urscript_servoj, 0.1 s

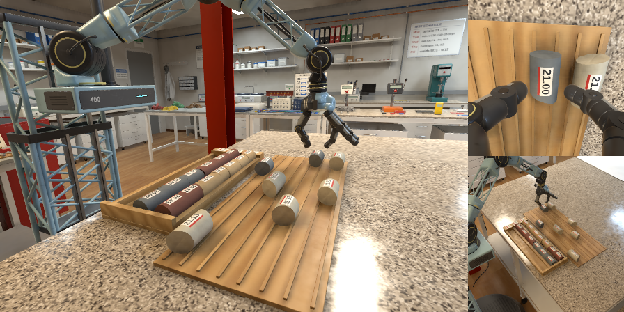R joints -32 58 -16 76 17 46 13, 818 311 91, 4 -1 -100, 100 -1 4, 45, tips 0 -35 175, 30 123 158, 0 33 178, -30 122 159. Torso joints 672. Base. Camera 931 -635 301, -41 87 -27, 91 42 -3
servoj([-0.5627, 1.0111, -0.2800, 1.3269, 0.2927, 0.8066, 0.2234])
rq_move(180)
set_thumb([0.000, -0.035, 0.175])
set_index([0.030, 0.123, 0.158])
set_middle([0.000, 0.033, 0.178])
set_ring([-0.030, 0.122, 0.159])
set_torso([0.672])
set_base([0.000, 0.000, 0.0000])

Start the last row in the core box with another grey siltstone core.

servoj([-0.5610, 1.0135, -0.2775, 1.3302, 0.2947, 0.7977, 0.2206])
rq_move(179)
set_index([0.030, 0.125, 0.157])
set_middle([0.000, 0.034, 0.178])
set_ring([-0.030, 0.126, 0.156])
